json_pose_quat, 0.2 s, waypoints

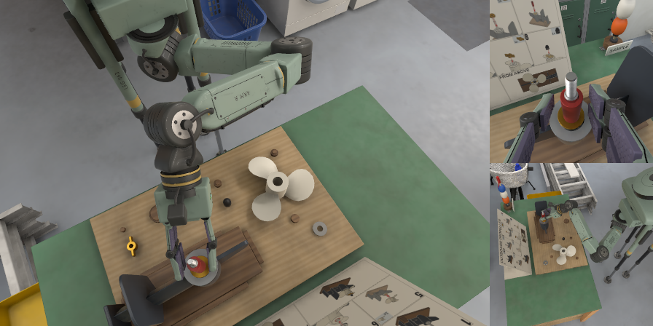R 771 -160 209, 70 -32 -64, -41 -91 0, 44. Base. Camera 863 -102 736, -37 20 -91, 51 86 -2
{"arm": {"position": [0.771, -0.160, 0.209], "rotation": [0.089, 0.885, -0.190, 0.415], "gripper": 0.044}, "base": [0.000, 0.000, 0.000]}

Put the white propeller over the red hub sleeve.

{"arm": {"position": [0.747, -0.147, 0.218], "rotation": [0.088, 0.886, -0.188, 0.415]}}
